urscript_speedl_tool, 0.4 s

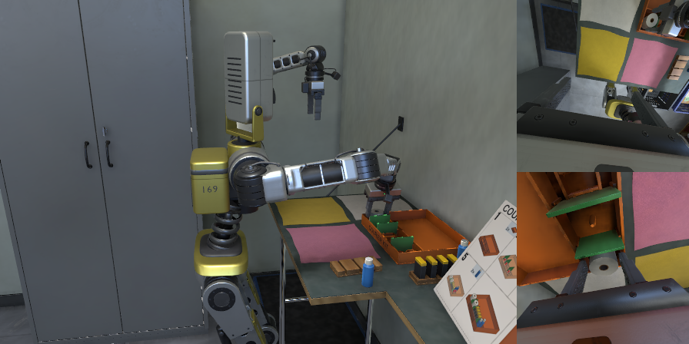R 414 617 1406, -4 95 31, -99 0 -13, 57. L 198 286 1555, 0 100 0, 9 0 -100, 110. Base. Camera 674, 0 31 95, 100 1 0

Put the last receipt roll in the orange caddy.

speedl(in_tool([-0.010, 0.002, -0.031, 0.00, 0.00, 0.00]), a=5) # right
rq_move(123) # right
speedl(in_tool([0.000, 0.000, 0.000, 0.00, 0.00, 0.00]), a=5) # left
rq_move(0) # left
set_base([0.000, 0.000, 0.000])
